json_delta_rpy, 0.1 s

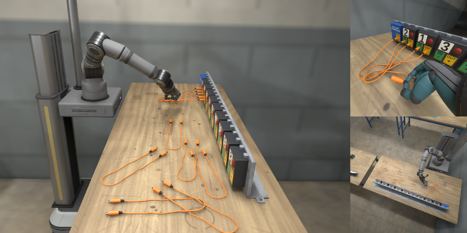R 467 -61 916, -30 52 -80, 94 32 -15, 0, tips 14 28 90, 16 43 91, 5 37 55. Base. Camera 447 -1447 1422, 3 92 -40, 100 -2 3

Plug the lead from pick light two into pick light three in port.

{"arm": {"position": {"x": 7.3, "y": -1.0, "z": -0.1}, "rotation": {"roll": -0.1, "pitch": 0.3, "yaw": -7.8}}}
